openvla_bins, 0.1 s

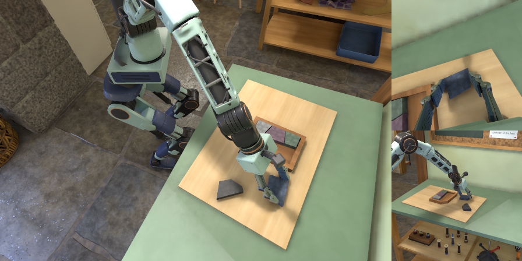R 245 164 690, 54 69 49, -55 73 -41, 71. Base. Camera 731, -7 -53 -85

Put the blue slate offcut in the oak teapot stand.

127 123 119 128 128 128 102 128 128 128
